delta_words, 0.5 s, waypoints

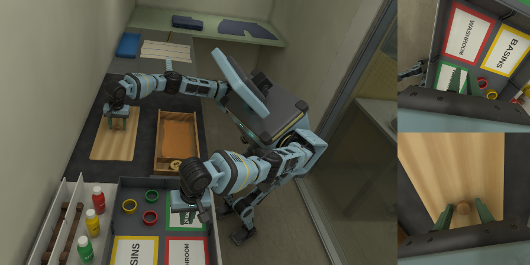R -278 853 1038, 0 100 1, -100 0 -9, 52. L 64 736 482, 0 100 0, -98 0 -18, 15. Base. Camera 874, 9 62 78, 99 -14 0

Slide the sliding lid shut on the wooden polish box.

R down 1 tipaway 0 close 37 L right 0 B500500500
